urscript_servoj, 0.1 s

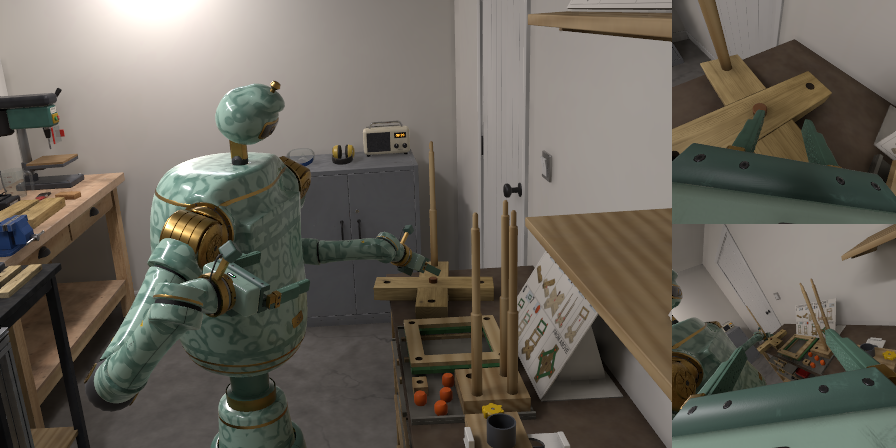R joints -13 48 58 119 -71 103 -63, 285 -361 488, 36 93 -7, 90 -37 -23, 110. L joints -22 28 26 109 9 -64 -107, 328 620 117, 47 68 -56, 82 -58 -1, 53. Torso joints 413. Base. Camera 777 -1365 911, -34 89 -30, 94 33 -7
servoj([-0.2210, 0.8406, 1.0149, 2.0836, -1.2386, 1.7968, -1.0911]) # right
rq_move(0) # right
servoj([-0.3893, 0.4973, 0.4488, 1.8997, 0.1523, -1.1230, -1.8631]) # left
rq_move(133) # left
set_torso([0.413])
set_base([0.000, 0.000, 0.0000])

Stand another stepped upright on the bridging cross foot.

servoj([-0.2212, 0.8404, 1.0140, 2.0834, -1.2390, 1.7964, -1.0913]) # right
servoj([-0.4056, 0.5009, 0.3559, 1.9809, 0.1413, -1.1009, -1.8975]) # left
set_base([0.000, 0.000, 0.0001])
